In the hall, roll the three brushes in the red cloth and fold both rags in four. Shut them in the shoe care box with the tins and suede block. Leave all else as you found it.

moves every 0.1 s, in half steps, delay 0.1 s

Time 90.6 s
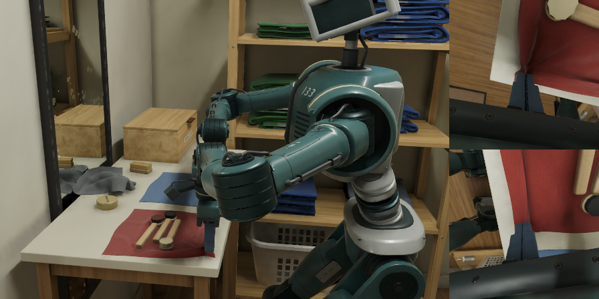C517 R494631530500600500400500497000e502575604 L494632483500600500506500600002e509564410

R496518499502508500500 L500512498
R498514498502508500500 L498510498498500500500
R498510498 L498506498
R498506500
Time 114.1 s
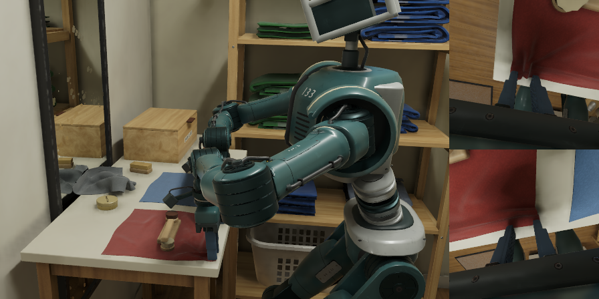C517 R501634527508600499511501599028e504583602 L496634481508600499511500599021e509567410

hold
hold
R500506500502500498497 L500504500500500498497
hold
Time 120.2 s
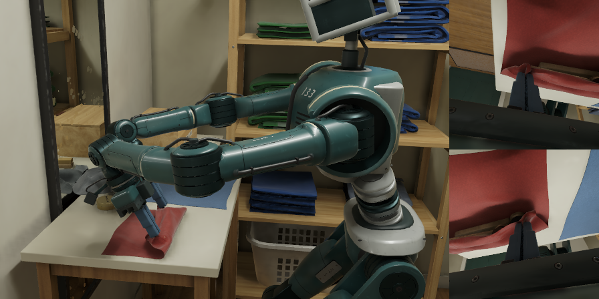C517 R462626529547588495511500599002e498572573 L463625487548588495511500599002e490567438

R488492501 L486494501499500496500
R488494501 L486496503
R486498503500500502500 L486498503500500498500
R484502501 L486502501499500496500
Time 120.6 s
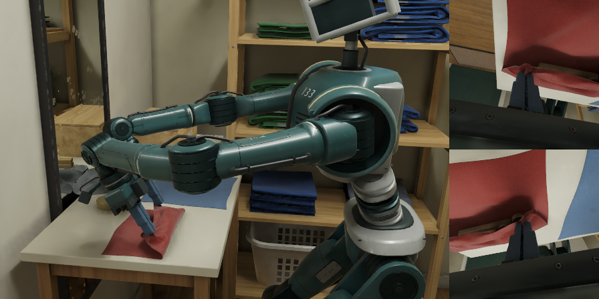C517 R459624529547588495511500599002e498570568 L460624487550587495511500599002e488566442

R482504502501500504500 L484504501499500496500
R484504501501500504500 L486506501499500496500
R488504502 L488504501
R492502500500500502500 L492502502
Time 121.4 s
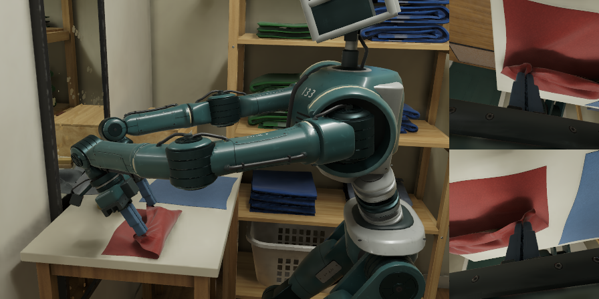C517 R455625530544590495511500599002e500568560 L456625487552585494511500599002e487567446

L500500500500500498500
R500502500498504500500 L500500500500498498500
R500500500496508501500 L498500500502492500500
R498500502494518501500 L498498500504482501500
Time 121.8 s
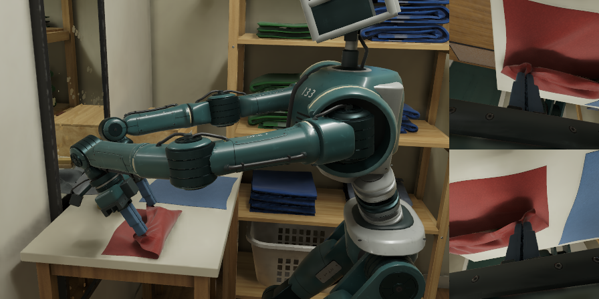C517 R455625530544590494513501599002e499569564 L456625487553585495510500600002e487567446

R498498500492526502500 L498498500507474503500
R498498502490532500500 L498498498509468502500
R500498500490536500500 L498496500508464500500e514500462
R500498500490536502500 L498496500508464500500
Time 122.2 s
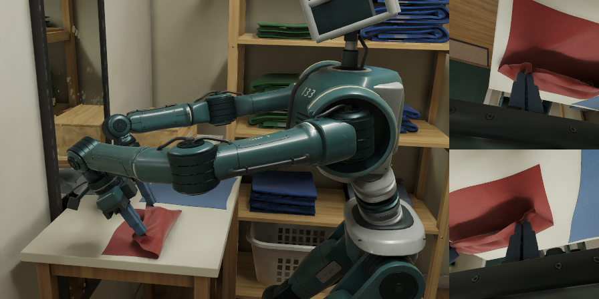C517 R455625530541589480532506595001e498572578 L456624487551585509490495599002e489568440

R498498500490536502500e504512569 L498496500509464502500
R498498500488536501500 L500498498511464502500
R500498500488536501500 L498498498509464502500
R500498502488534502500 L498498498509466502500
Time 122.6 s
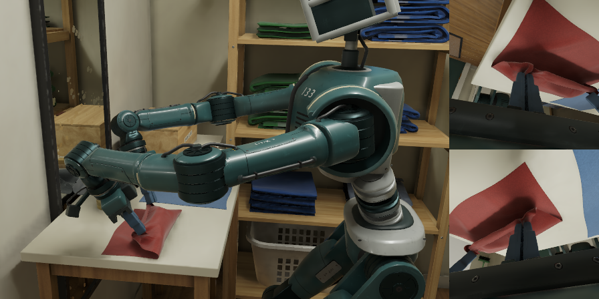C517 R455624530532587464555514582001e499576592 L455624487545585528465488593002e493569431

R498496502490534502500 L498496498509466502500
R498496502489536498500 L498498498508464498500
R498498500491536496500 L498498498507464494500
R498500502492534491500 L498498498505466493500
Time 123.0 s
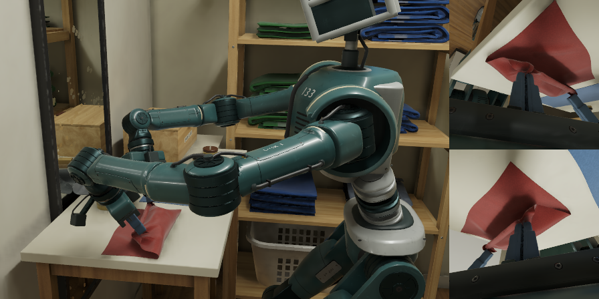C517 R455623530521584450574519564001e503580603 L455623487536583543443483580002e498570423

R497500503494532489500 L497498497504466489500
R497500503493532487500 L497498497503466485500
R498500502493532485500 L498500498503466483500
R498498502492534483500 L498500498503468485500e513496483
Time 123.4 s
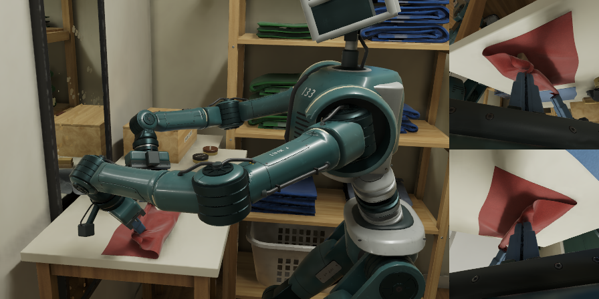C517 R454623530515579441589516543001e506583607 L455623488531578554423486563002e502571419

R497498505493534485500 L497500497503466485500
R498500502493532485500e513506524 L497498497503466485500
R497500505493532485500 L499500496503466483500
R497500505495532485500 L497500497503468483500
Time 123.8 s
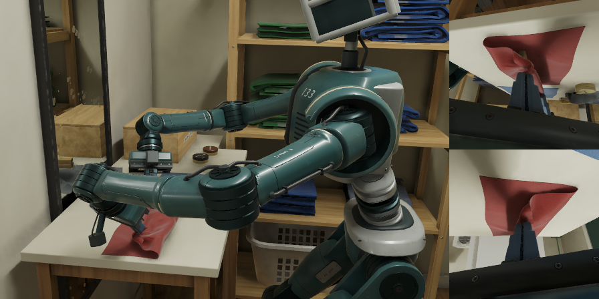C517 R454622530509574433598507520001e509585612 L454622488525573563409494542002e505571415

R499500504494534483500 L497500497503468483500
R497500503492532483500 L497498497503468483500
R497500503492530483500 L497500495502468481500
R497502503495524485500 L497502497501476484500
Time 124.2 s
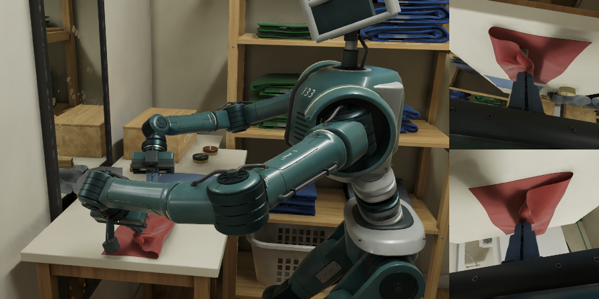C517 R454622530501569427600496497001e512588616 L454622488518569570402505520002e508571412

R497502505 L499502496
hold
R498500502502500500500
hold
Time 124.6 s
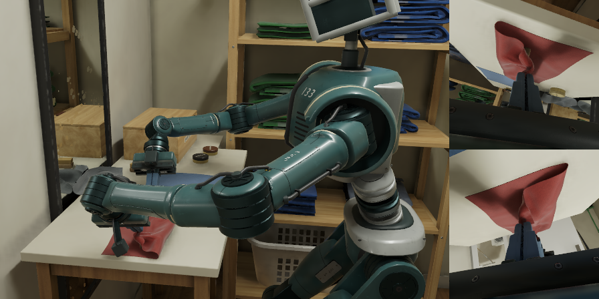C517 R454622530499567426599490489001e512588617 L454622488516568572401510512002e509571411

R499502504
hold
R498502502502502498500 L499500496500498498500
R498502502501506494500 L499500496499494494500
R498502502499512488500 L497502497499488488500
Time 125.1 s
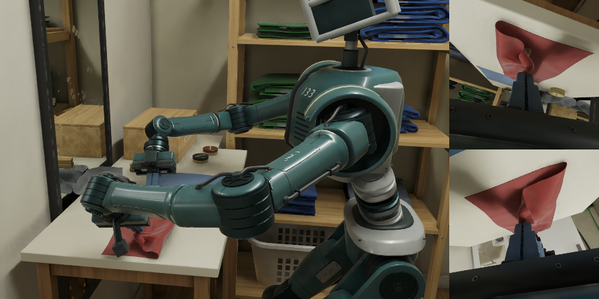C517 R454622530499567426598488487001e512588617 L454622488515567573401512510002e509571411

R497502503496518482500 L498502498500482482500
R497502503495522478500 L498502498499478478500
R497502503495522477500 L498502498501478475500
R496502501495522477500 L498502498501478475500
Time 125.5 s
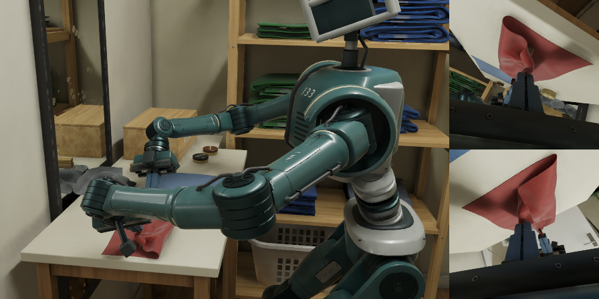C517 R453622530497564423593473474001e513589618 L453622488514564575404527496002e509572411

R496502501493524479500 L498502498501476475500
R498502500493524479500 L498500500501476475500
R498500500493524477500 L498500500501478475500
R498500498495524477500e502496508 L496500501501478475500
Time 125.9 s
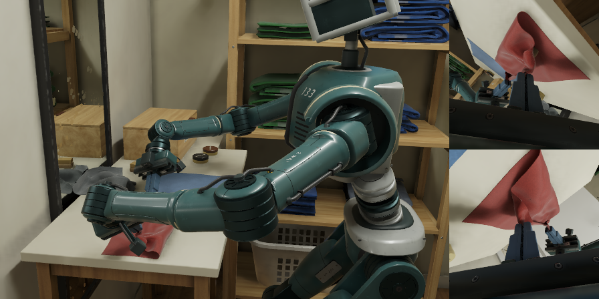C517 R453622530494561421581457461001e515591619 L453622488513561578412544480002e510572410

R498500498495522477500 L496500501501476477500
R500500500494520481500 L498498500502478479500
R500500500495516485500 L500500500501484484500
R500500500498510490500 L500500502502492489500
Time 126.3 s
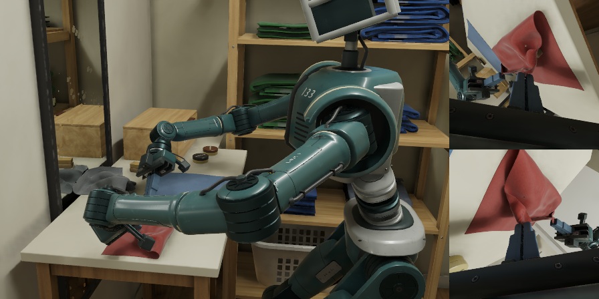C517 R453622530491558419568444452001e516591620 L452622488509559581424556468002e511572409

hold
L500500500500500500500
hold
hold
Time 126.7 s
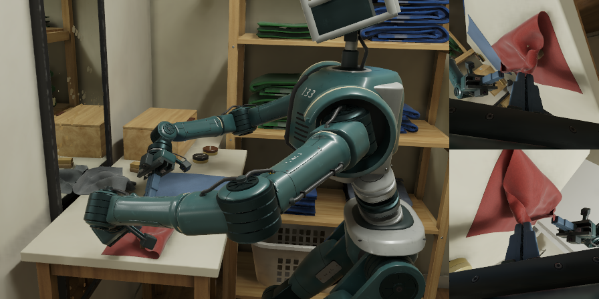C517 R453622530491559419566443451001e516591620 L452622488509558581425558467002e511572409

R498502500 L498504500498500500500
R498506500504498501500 L498506500495500503500
R498512502509498502500 L498512500493502504500
R498516502511496504500 L498516498491502504500
R500518502511496504500 L498518498489504506500
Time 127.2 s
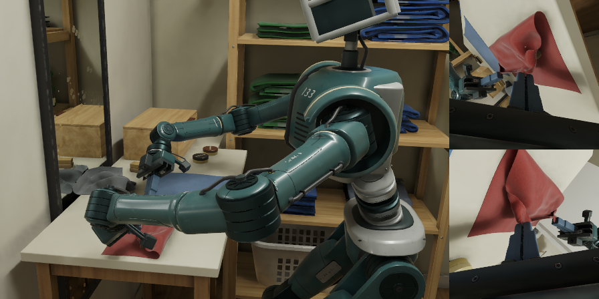C517 R452624530491561422567446450001e515590619 L452624488509561579424555466002e510572410

R500518502511496504500 L500518498489504506500
R502516500511496504500 L502518500489504506500
R504516499509496504500 L504516499491504506500
R504514501507498503500 L503514497493502506500
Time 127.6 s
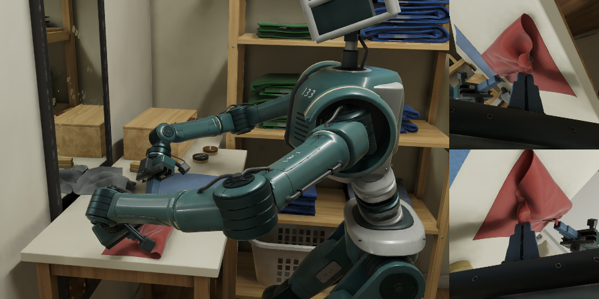C517 R452627530492567426570451448001e514589618 L452628488508567573420548464002e509572411

R502510502504498501500 L502510498495502503500
R500506502
hold
hold
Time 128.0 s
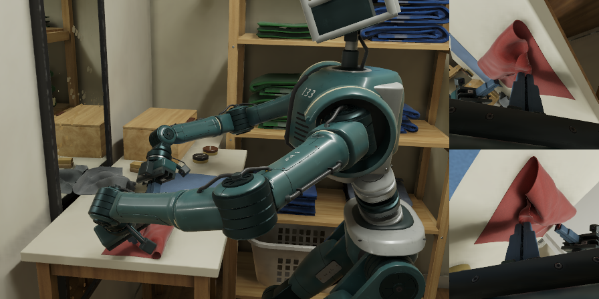C517 R453629530492569428571453448001e513589618 L452629488508570571419546464002e509572411

hold
R502500500502500500500 L502502500
L504502499
R506500499504500501500e493480506 L506502499496500501500
R510502498506500501500e488458511 L508504498
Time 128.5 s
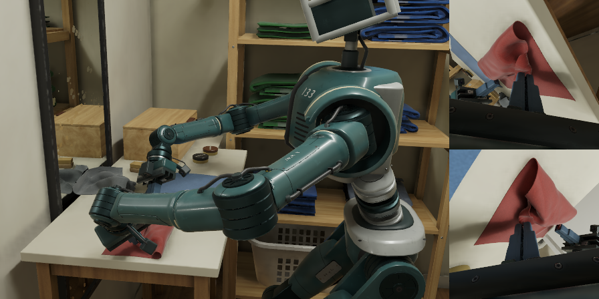C517 R454630530492570429571454447001e513588618 L453630488508570571419545464002e510571410

R512502499506500501500e484442514 L510504498496500499500
R512502499506500499500e484438510 L512504498496500499500
R511502502e487448507 L512500499
R511502502504500499500e491456504 L512500498496500501500
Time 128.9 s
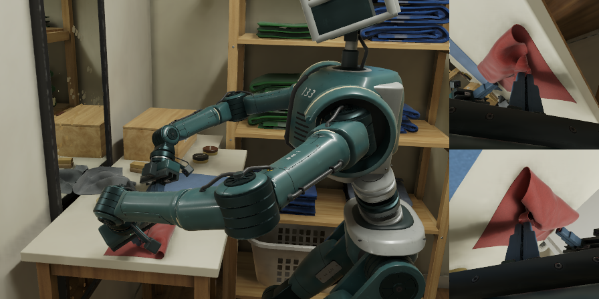C517 R456630529492572431571456445001e510576620 L455630488508572569419545462002e511571410

R513502501e495464505 L510502498
R508500500e494470501 L508500498
R506500501 L506500499
R504500501502500500500
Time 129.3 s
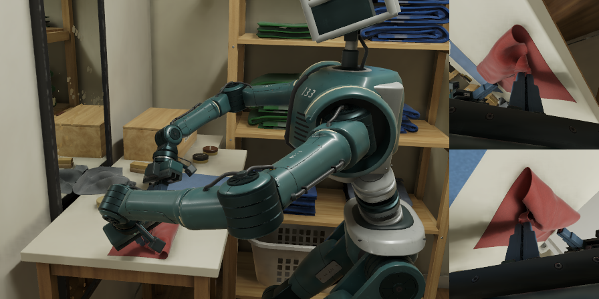C517 R458630529492573432571456445001e509570621 L457630488507573568419544462002e512570409

hold
hold
R498500500500500500513 L500500498498500500512
L498500498
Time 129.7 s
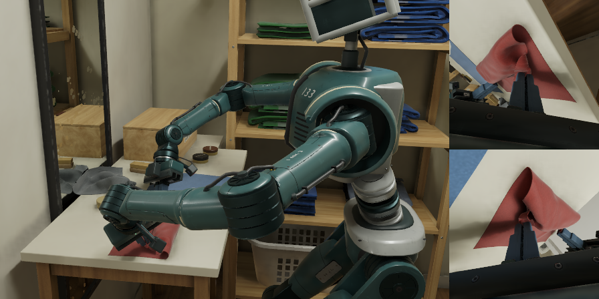C517 R458630529492573433571457445003e509570621 L457630488507573568419544462003e512570409

R497500503500500500513 L495500497500500500513
R497498503
R497498503 L496498499
hold
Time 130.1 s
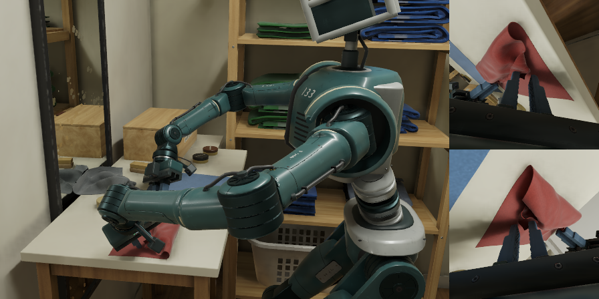C517 R457630530492573433571457445016e509570621 L456630487507573568419544462016e511570409

R498500500
hold
hold
R498494502505496503500 L496496499496500499500
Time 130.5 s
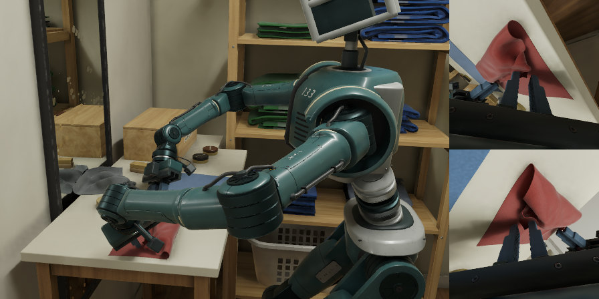C517 R457630530492573433571457445016e509570621 L456630487507573568419544462016e511570409

R495488505508490507503 L493490495491498498503
R490480510513484512500 L486480491487494497500e487476507
R487478515517478515500 L483476489485492495500
R486478513518474517500 L482478492483492495500
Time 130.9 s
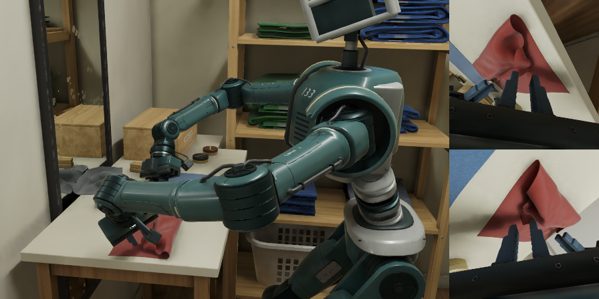C517 R455626532494579438580467449019e507566619 L453626486507578562421542455019e509566410

R488484509515472515500 L485486495483492495500
R489492506515470515500 L487492497485490497500
R491496504514468516503 L489496498487488499503
R492498502513468514500 L492498500487488499500
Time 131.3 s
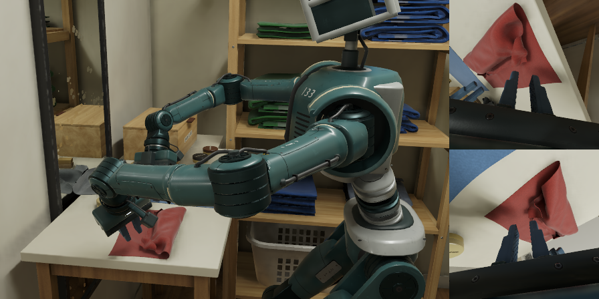C517 R453624533497584447592482466022e505564616 L450624485504584553426539445020e507563412

R493500504513470514500 L490500500487488499500
R493500504513470514500 L490500500487488499500
R493498504513468514500 L490498500489488498500
R492498502513468514500e489484476 L492498500489488496500
